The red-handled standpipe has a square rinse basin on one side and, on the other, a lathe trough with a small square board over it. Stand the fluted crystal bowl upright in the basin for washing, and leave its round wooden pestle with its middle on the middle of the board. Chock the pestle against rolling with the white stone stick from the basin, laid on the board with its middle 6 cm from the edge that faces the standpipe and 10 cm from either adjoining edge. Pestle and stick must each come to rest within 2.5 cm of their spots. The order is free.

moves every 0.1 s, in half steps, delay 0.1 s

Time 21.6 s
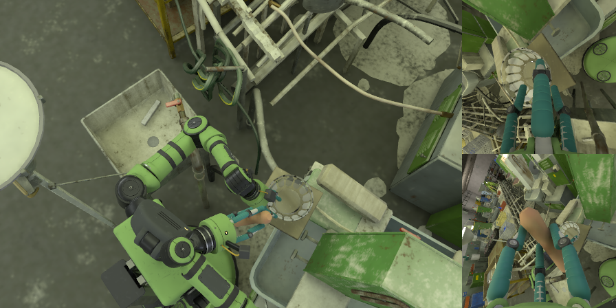C573 R519788297580543542533528410044e520791229 L538882319550584480436521426054e478870381

hold
hold
hold
L509518492500494500500
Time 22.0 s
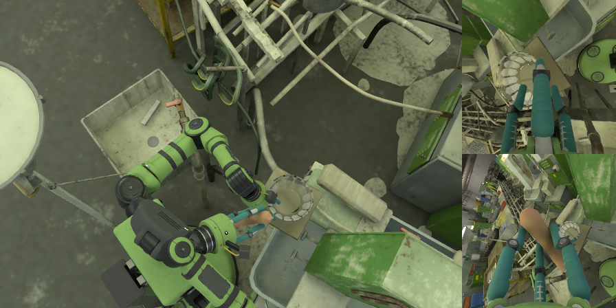C573 R519788297580543542533528410044e520791229 L538882317548585478435518427054e478870380

L520536484500488500500
L529554479500486500500
L531558481500486500500
L524560486
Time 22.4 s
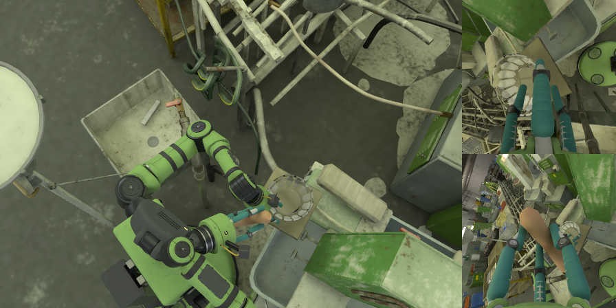C573 R519788296580543542532528410044e520791229 L541889314549585481440518422054e480873377

L518556491
L512548496
L507538497
L506526498
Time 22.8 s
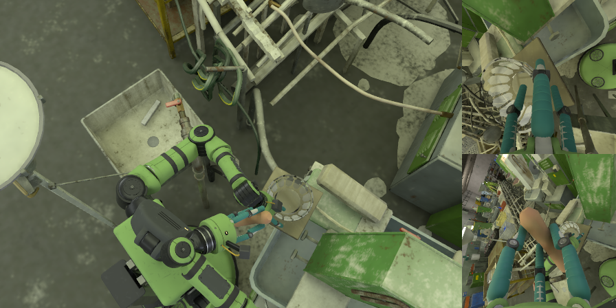C573 R519788297580543542533528410044e520791229 L544897313549585482441518421054e480877376

hold
hold
L500500500500500500460
L500500500500500500460
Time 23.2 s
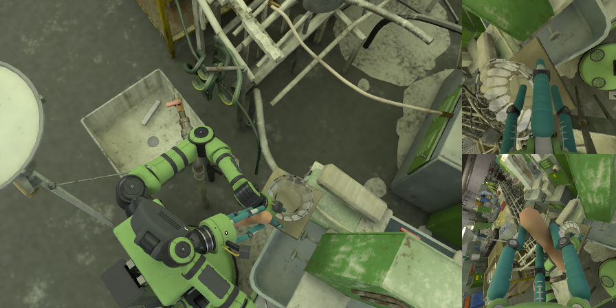C573 R519788296580543542533528410044e520791229 L545899313549585482441518421054e480879376

L498500501500500500460
L500500500500500500467
L497500497
hold
